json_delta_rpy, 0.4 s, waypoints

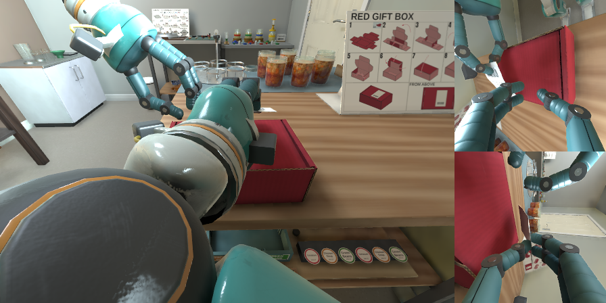R 430 -49 147, 92 -35 -19, 21 0 98, 0, tips 0 -6 145, 12 7 146, -12 8 146. L 487 47 138, -14 -61 -78, 19 76 -62, 20, tips 0 19 145, 12 -18 146, -12 -18 147. Base. Head -4 37. Camera 195 -6 257, 80 -6 -60, -7 -100 0

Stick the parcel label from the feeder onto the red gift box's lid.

{"right": {"position": {"x": -15.5, "y": 0.3, "z": -27.0}, "rotation": {"roll": 0.5, "pitch": 8.5, "yaw": 0.0}, "thumb": {"thumb_x": 0.0, "thumb_y": 9.7, "thumb_z": -4.7}, "index": {"index_x": 0.0, "index_y": -8.0, "index_z": -3.0}, "middle": {"middle_x": 0.0, "middle_y": -8.0, "middle_z": -3.0}}, "left": {"position": {"x": 8.5, "y": -59.1, "z": -2.6}, "thumb": {"thumb_x": 0.0, "thumb_y": 0.6, "thumb_z": 0.4}, "index": {"index_x": 0.0, "index_y": -0.3, "index_z": 0.1}, "middle": {"middle_x": 0.0, "middle_y": 0.0, "middle_z": 0.2}}, "base": {"forward": 0.1, "left": 0.0, "turn_left": 0.0}}
